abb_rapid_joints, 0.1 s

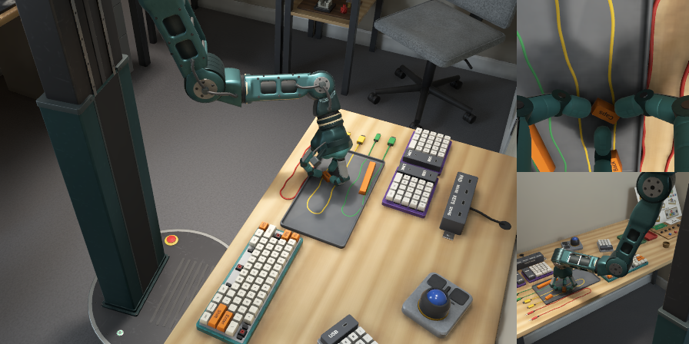R joints -23 11 78 -38 -74 -108, 461 91 814, 0 0 -100, -73 68 0, 28, tips 0 -22 137, 19 11 137, -19 11 136. Torso joints 779. Base. Camera 602 -924 1784, -22 69 -69, 95 30 0
MoveAbsJ [-23.0,10.6,78.4,-37.7,-74.2,-108.4], vmax, fine, tool0;
g_MoveTo 28.0;
Set_thumb [0.0,-22.5,136.7];
Set_index [19.4,11.2,136.9];
Set_middle [-19.1,11.0,136.3];
Set_torso [779.0];
Set_base [0.0,0.0,0.0];

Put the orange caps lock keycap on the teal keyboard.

MoveAbsJ [-23.0,10.8,76.9,-38.0,-73.0,-107.4], vmax, fine, tool0;
g_MoveTo 22.4;
Set_thumb [0.0,-19.5,136.7];
Set_index [17.4,10.2,136.8];
Set_middle [-17.1,10.0,136.3];
Set_base [-0.1,0.0,0.0];
